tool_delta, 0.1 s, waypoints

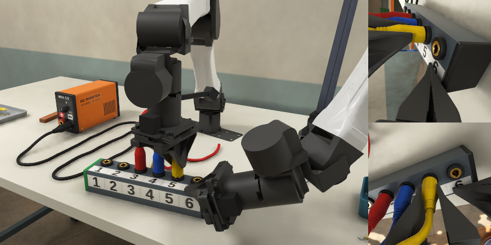R -11 292 588, -1 100 -1, 84 0 -54, 21. L 12 323 541, -87 36 34, 33 93 -15, 0. Camera 1179, 0 34 94, 100 0 0

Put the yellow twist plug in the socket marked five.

R493504500499497530511 L499500499499500499500
